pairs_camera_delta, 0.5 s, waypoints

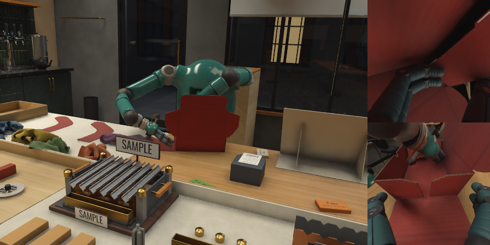R -58 80 1536, 89 44 12, 0 26 -96, 126, tips 0 -89 136, 12 87 138, -12 87 138. L 158 115 1493, 67 68 -30, 74 -58 33, 63, tips 0 96 132, 12 16 120, -12 17 124. Base. Camera 530, 4 -96 -26

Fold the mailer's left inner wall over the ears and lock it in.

R: thumb thumb_x=+0 thumb_y=-1 thumb_z=+0 index index_x=+0 index_y=+2 index_z=-1 middle middle_x=+0 middle_y=+2 middle_z=-2 | L: position x=+2 y=+0 z=+0 rotation rx=+0.1 ry=+1.4 rz=+2.5 grip=-1 thumb thumb_x=+0 thumb_y=-4 thumb_z=+2 index index_x=+0 index_y=-2 index_z=+6 middle middle_x=+0 middle_y=+0 middle_z=+0 | base forward=+0 left=+0 turn_left=+0.0
